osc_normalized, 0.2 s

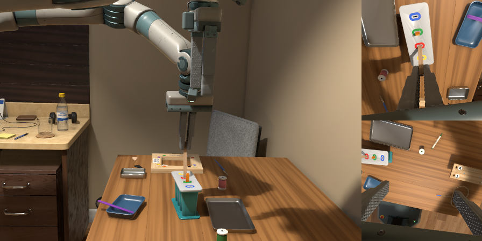R 691 -179 1203, 0 0 -100, 0 -100 0, 128. L 705 94 992, -1 23 -97, -100 -5 0, 9. Camera 522 -1039 1306, 14 97 -21, 99 -14 3

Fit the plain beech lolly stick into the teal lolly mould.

[0.000, 0.000, 0.000, 0.000, 0.000, 0.000, -1.00, 0.004, -0.046, -0.012, 0.109, 0.003, 0.000, 1.00]
